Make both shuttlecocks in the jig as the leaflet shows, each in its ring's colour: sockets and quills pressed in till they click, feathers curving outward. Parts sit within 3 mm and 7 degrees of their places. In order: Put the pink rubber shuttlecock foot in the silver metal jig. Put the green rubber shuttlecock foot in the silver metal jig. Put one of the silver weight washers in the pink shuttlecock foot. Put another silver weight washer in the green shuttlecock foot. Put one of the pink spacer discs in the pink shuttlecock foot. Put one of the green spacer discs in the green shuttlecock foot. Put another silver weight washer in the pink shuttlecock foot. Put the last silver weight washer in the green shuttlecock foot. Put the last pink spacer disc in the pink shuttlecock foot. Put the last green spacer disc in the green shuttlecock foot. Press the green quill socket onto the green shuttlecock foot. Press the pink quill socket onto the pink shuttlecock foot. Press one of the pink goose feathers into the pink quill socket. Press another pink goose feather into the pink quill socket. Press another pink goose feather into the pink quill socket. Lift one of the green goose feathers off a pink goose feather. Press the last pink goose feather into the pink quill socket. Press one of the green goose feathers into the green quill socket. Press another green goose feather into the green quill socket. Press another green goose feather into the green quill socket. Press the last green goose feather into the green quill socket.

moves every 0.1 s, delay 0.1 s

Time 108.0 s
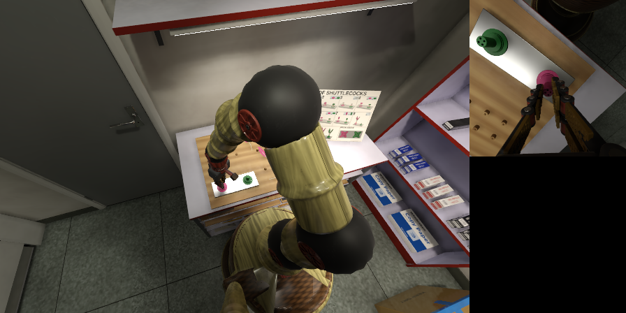C559 R483703336500600500445500417016e515543293

hold
hold
R501500500500499500500
R502501500500498500500
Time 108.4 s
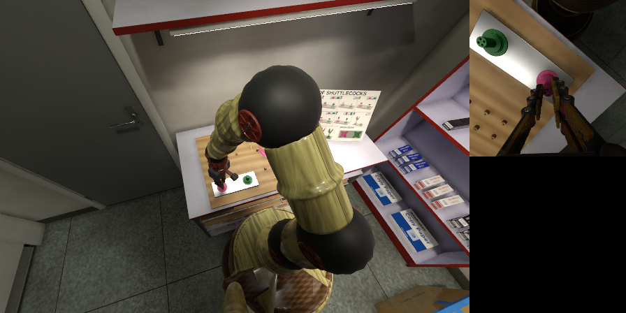C559 R483703336500600500445500416016e515544294

R502503500
R501504499
R501504499
R501504499
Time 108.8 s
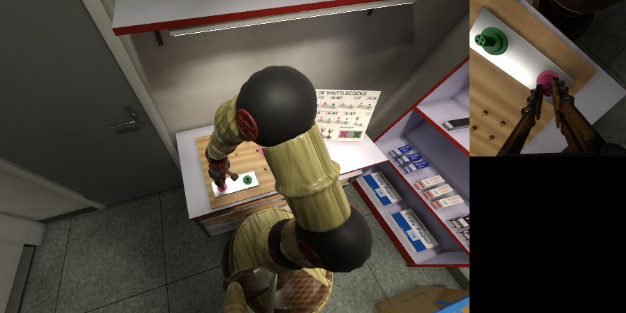C559 R483705336500600500446500416016e514545295

R501505499
R501506499
R501507499
R501508499
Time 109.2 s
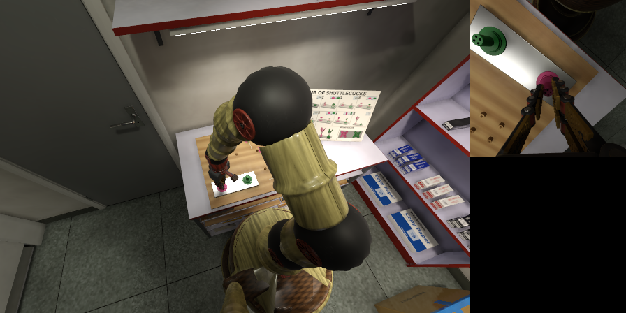C559 R483707336500600500446500416016e513545296

R502509499
R502507499
R501499499
hold
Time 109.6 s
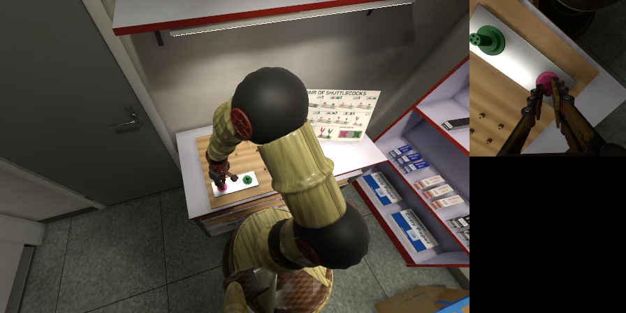C559 R483707336500600500446500416016e512546297

R501499500
hold
hold
hold
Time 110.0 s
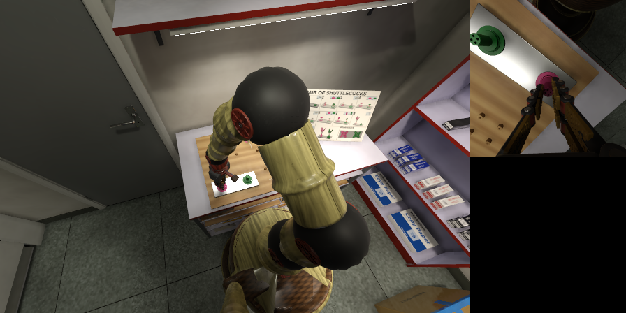C559 R483707336500600500446500416016e513546297

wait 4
R502499499500500500510
hold
hold
hold
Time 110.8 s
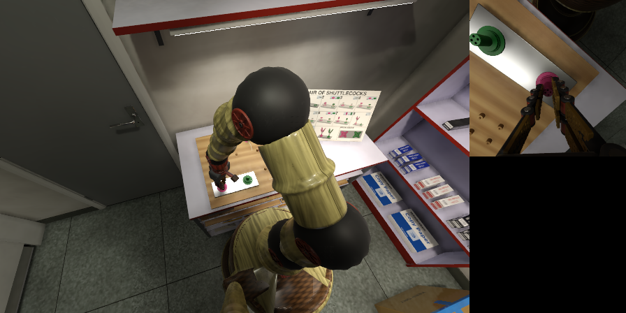C559 R484707336500600500446500416020e513546297

hold
hold
R501497500
R501492500
R502486501500501500505
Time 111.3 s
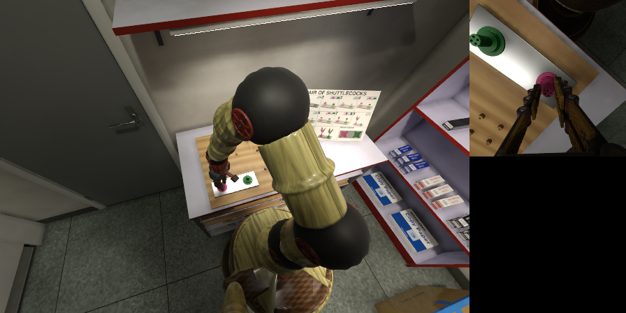C559 R484707336500600500446500416026e513545296

R508480508500506500500
R516477517500512500500
R527479531500521500500
R535483543500529500500
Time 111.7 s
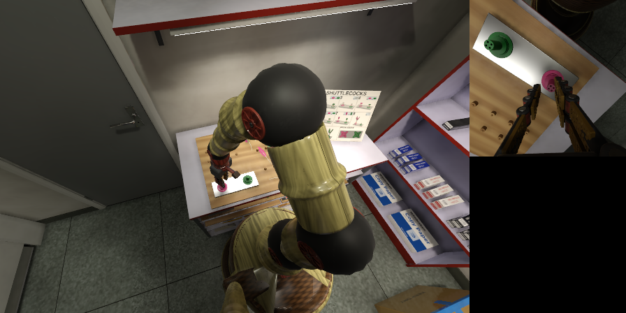C559 R488700341500600500437500422031e519542294

R541488550499534500500
R543492551499535500500
R544495551500535499500
R544496551500535499500
